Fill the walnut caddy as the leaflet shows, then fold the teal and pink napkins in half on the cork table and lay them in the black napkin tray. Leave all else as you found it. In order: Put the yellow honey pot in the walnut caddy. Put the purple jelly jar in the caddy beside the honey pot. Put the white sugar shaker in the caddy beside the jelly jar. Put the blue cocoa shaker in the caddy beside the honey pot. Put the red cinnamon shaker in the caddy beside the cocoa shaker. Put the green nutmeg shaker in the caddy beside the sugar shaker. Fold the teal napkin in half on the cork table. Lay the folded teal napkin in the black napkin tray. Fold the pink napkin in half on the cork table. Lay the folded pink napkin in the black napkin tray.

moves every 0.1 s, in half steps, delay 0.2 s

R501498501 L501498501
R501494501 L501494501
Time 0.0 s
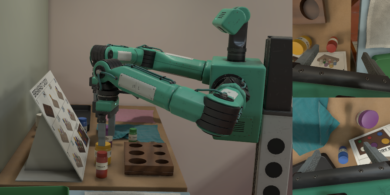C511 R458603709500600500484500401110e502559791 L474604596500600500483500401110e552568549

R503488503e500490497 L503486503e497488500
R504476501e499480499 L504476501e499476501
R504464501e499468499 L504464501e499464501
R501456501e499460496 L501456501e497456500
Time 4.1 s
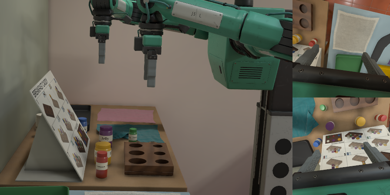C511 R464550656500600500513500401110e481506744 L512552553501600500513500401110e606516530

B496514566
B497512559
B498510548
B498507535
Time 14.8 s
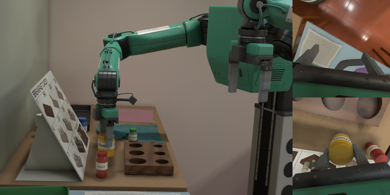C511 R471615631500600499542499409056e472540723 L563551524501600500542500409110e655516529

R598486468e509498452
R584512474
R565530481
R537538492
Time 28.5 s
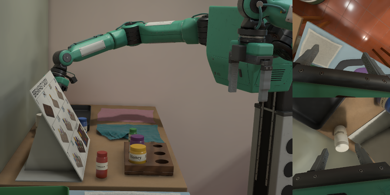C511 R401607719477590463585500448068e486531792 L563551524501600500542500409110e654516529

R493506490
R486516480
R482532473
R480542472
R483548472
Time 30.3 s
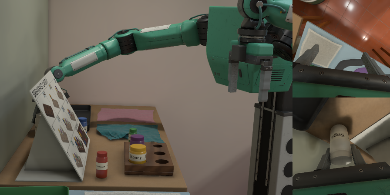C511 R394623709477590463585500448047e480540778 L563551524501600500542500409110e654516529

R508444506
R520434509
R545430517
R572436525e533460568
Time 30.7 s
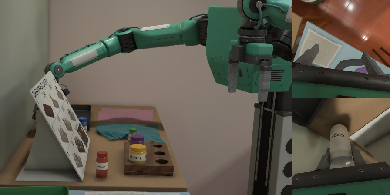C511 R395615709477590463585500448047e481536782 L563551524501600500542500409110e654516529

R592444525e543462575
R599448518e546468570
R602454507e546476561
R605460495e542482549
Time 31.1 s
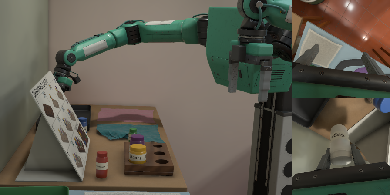C511 R411603714477590463585500448047e490528798 L563551525501600500542500409110e654517529

R605468481e532490536
R602474470e524490527
R601482457e513500513
R597482447e500498500
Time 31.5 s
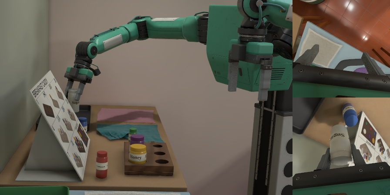C511 R432596712477590463585500448047e498525807 L563551525501600500542500409110e654516529

R594490442e489498489
R591498436e479504479
R584502432e468506464
R581506429
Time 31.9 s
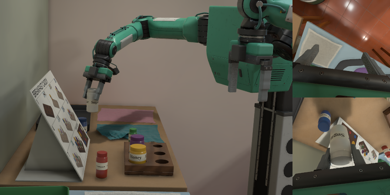C511 R452593701477590463585500448047e497525806 L563551524501600500542500409110e654516529

R579510426
R579514423
R577518424
R577522427e453528420
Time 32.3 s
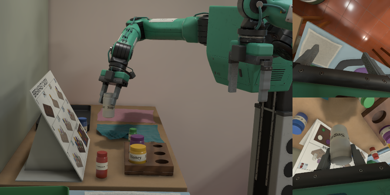C511 R469595685477590463585500448047e488528795 L563551524501600500542500409110e654515529

R576528429e454528413
R574532433
R563538447
R546544464
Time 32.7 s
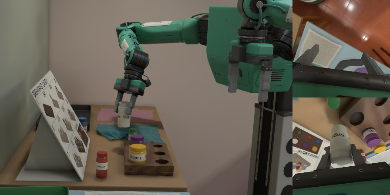C511 R484600671477590463585500448047e480533782 L563551524501600500542500409110e654516529

R523542483
R509534497
R501518504
R501506504
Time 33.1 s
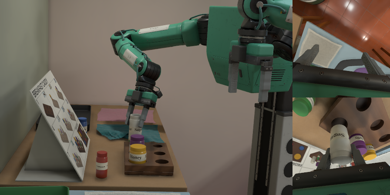C511 R493611662478590463585500448047e477543769 L563551524501600500542500409110e654516529

hold
R501496501
R501496501
R504500501
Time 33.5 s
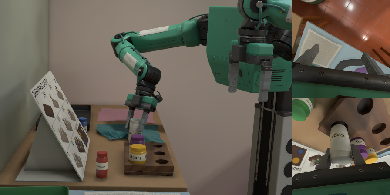C511 R493613662478590463585500448047e477543769 L563551524501600500542500409110e654516529

R506508503
R506518503
R503524503e501510496
R503526503e501510496
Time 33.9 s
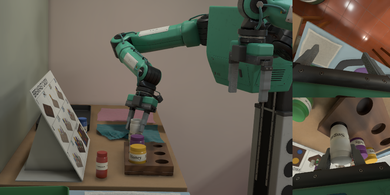C511 R494614662478590463585500448047e477545769 L563551524501600500542500409110e654516529

R500524503e501510496
R500514503
hold
R503498503
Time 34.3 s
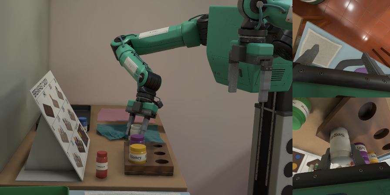C511 R494620662478590463585500448047e478547768 L563551524501600500542500409110e654516529

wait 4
R500500503
hold
hold
R500500503500500500513
hold
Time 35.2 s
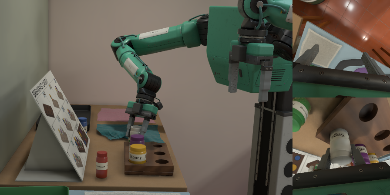C511 R494620662478590463585500448047e478547768 L563551524501600500542500409110e654516529

hold
hold
R503490503
R503474503
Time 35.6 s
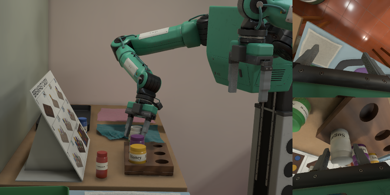C511 R494620662478590463585500448060e478547768 L563551524501600500542500409110e654516529

R500450503501500499500
R500424503507498496500
R493416513511496494503e486434500
R480426525513494493500
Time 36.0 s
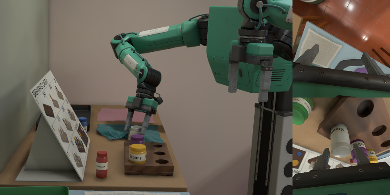C511 R494610662479591465586500448060e477542768 L563551524501600500542500409110e654516529

R459446543511492492500
R437466564511488492500
R424482577513484493500
R423490578511480494500
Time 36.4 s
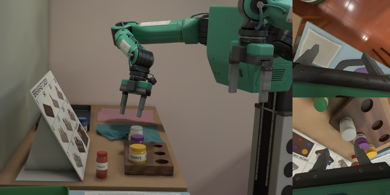C511 R488599669485595471588500453063e476532773 L563552524501600500542500409110e654516529

R421496577513480496500
R421500577513478496500e522480540
R421504577514478494500
R421506577513478496500
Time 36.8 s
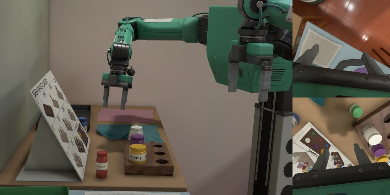C511 R468597687493598479595500468063e484525789 L563551524501600500542500409110e654516529

R423512576514480497500
R420516576516482499500
R420524570516484499500e497498497
R424532563513486499500e490500484
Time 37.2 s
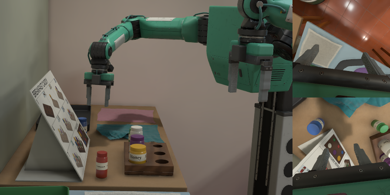C511 R453599701498599487598499480063e486524793 L563551524501600500542500409110e654516529

R442536549513490499500
R467536529511494500500
R489528514508496500500
R497510503504498501500
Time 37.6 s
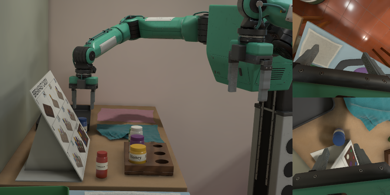C511 R438608713501600498599499490063e485525790 L563551524501600500542500409110e655515529

hold
hold
hold
hold
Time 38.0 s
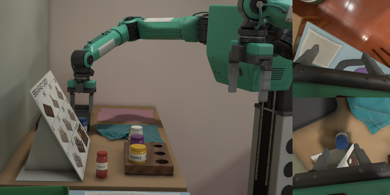C511 R438609713500600500600500491063e484526789 L563551524501600500542500409110e655515529

R501510501496500501500
R501522499490500501500
R503534497487500501500
R501542496484500501500
R501548499487500501500
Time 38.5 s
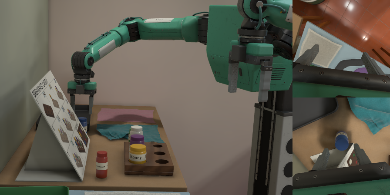C511 R438612713500600495600500490063e485528791 L563551524501600500542500409110e655515529

R501544499490500501500
R501536499490500501500
R503526500
R501512501
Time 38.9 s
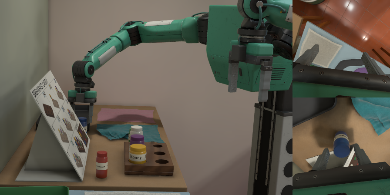C511 R438621712499599488600500491063e486531791 L563551524501600500542500409110e655515529

R501504501499500501500
hold
R501498501500500500474
hold
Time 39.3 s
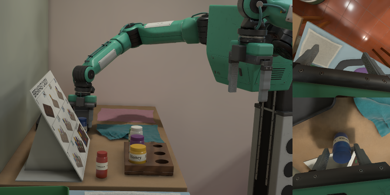C511 R438625712499599484600500490063e486533792 L563551524501600500542500409110e655515529

hold
hold
R503494500
R503482500
R501462501
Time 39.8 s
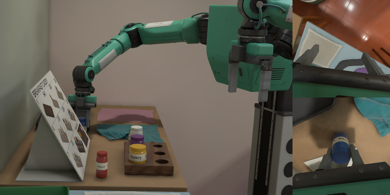C511 R438625712499599485600500490042e486533791 L563551524501600500542500409110e655515529

R506432500499502501500e504472513
R516408496500504500500e508460520
R537402489500508500500
R560414481499510499500
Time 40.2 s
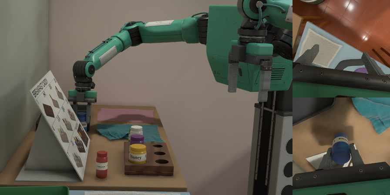C511 R439615711498599484599500489042e488528795 L563551525501600500542500409110e654516529

R580434470499510499500
R588448458500512500500
R588462447501514499500
R585468439501514499500e478490471
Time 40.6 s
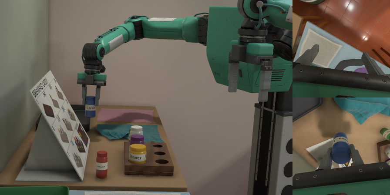C511 R452598706497599484598500482042e490524798 L563551525501600500542500409110e654516529

R580472430500516500500e468488456
R576474423500518500500e461492440
R573478417499518499500e457498430
R567482414499518499500e454496416
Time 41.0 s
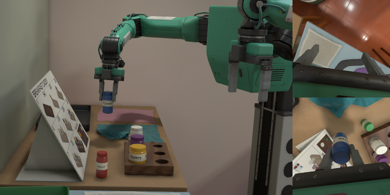C511 R467593695495599485596500473042e487522793 L563551524501600500542500409110e654516529

R562486412500518500500
R559488409500518500500
R558492407499520501500
R558496407499520501500e467502387
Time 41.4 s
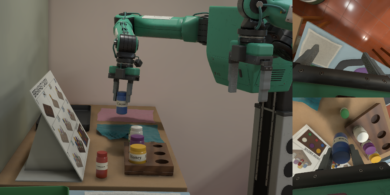C511 R482589676494599486592500460042e477521776 L563551524501600500542500409110e654516529

R556500409499518499500e476504384
R555502407499518499500e484506378
R555508407500516500500
R556512409499516501500
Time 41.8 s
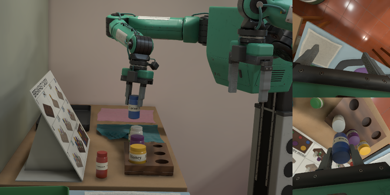C511 R495589654492599487584500446042e469522745 L563551524501600500542500409110e654516529

R560518413499514501500
R562524417497514500500
R560538427499512499500e521530398
R554554438500510500500e525534408
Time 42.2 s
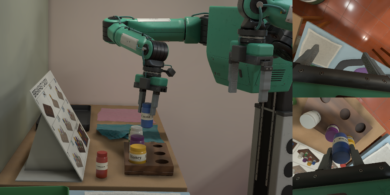C511 R506592636490599488578500438042e470525725 L563551524501600500542500409110e654516529

R539570459499508501500e523544435
R524578479
R510566496499502499500
R503546503
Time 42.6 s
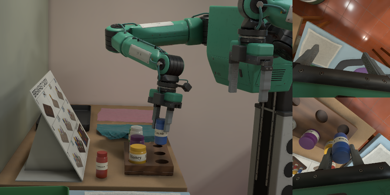C511 R517603622489599489573500432042e475533707 L563551524501600500542500409110e654516529

R501522504
hold
hold
hold
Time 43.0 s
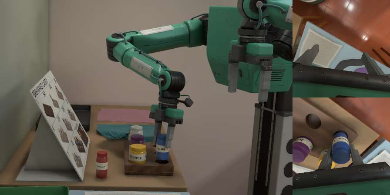C511 R518614621490599489572500431042e476540705 L563551524501600500542500409110e654516529

R500498503
hold
R500502503
R500510503
R500518503
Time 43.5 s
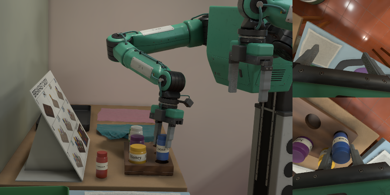C511 R518614621490599489572500431042e476540705 L563551524501600500542500409110e654516529

R501524501
R501524501
R500522503
R500514503
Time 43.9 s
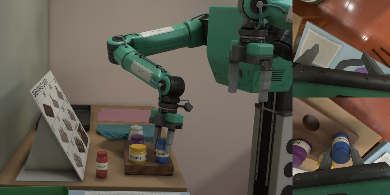C511 R518619621490599489572500431042e477543705 L563551524501600500542500409110e654516529

R500506503
hold
hold
R500500503500500500513
hold
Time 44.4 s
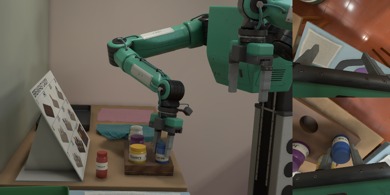C511 R518621621490599488572499431042e477545705 L563551524501600500542500409110e654516529

hold
hold
R501488501e499488496
R501474501
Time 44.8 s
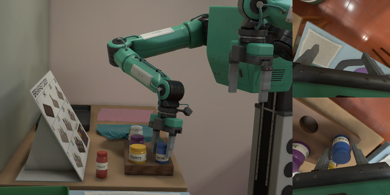C511 R518622621490599489572499431055e477545705 L563551524501600500542500409110e654516529

R501450501501500499503
R501424504506500494500
R489416500509500492500
R468432493510500490500
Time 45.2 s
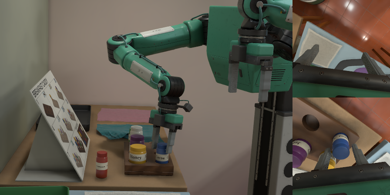C511 R518614621491599489572499431058e476539705 L563551524501600500542500409110e654515529

R442456484510500490500e496470499
R418478477510500490500e500482492
R404494471509500492500e503494489
R403500469
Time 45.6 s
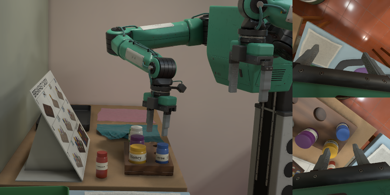C511 R509602618498600497572500431058e475533705 L563551524501600500542500409110e654516529

R401504468
R400506469
R403510469
R410516471e514506466
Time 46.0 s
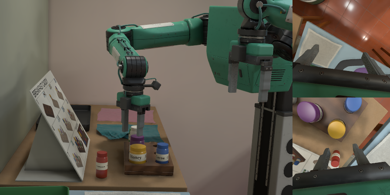C511 R491602612501600500572499431058e476533703 L563551524501600500542500409110e654516529

R429524479
R461530488
R487526498
hold
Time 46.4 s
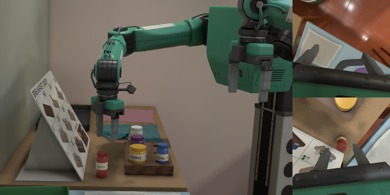C511 R471607605501600500572499431058e479536697 L563551524501600500542500409110e654516529

R500500503
hold
hold
R501508499
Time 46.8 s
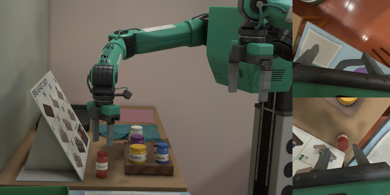C511 R470609605500600500572500431058e479537697 L563551524501600500542500409110e654516529

R500520494
R499534493
R496542496
R499546499
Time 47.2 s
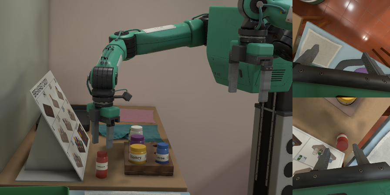C511 R469612604500600500572500431058e480539695 L563551524501600500542500409110e654516529

R501546501
R501536504
R501526504
R500512503
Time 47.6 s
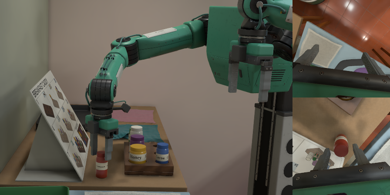C511 R469622603500600500572500431058e483545693 L563551524501600500542500409110e654516529

Re504498490
hold
R501496501500500500475
hold
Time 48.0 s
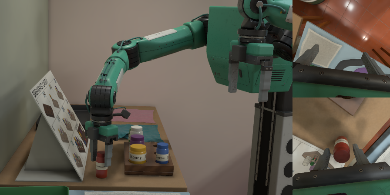C511 R469625603500600500572500431058e483545693 L563551524501600500542500409110e654515529

hold
hold
hold
hold
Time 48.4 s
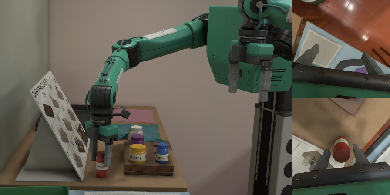C511 R469625603500600500572500431054e483545692 L563551524501600500542500409110e654515529

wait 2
R503496503500500500495
R503482503
R501464504
R503434506
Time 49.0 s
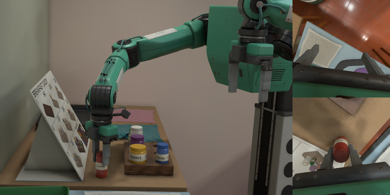C511 R469625603500600500572500431037e483545693 L563551524501600500542500409110e654515529

R510412510
R529404522e477448528
R548414534e476450538
R563426544e477460545
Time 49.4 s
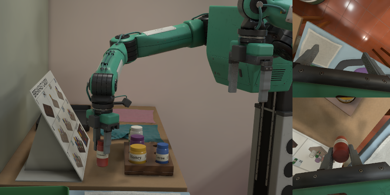C511 R471610604500600500572500431037e479536697 L563551524501600500542500409110e654516529

R573440552e481470541
R580452556e484476541
R584462557e487480538
R586476562
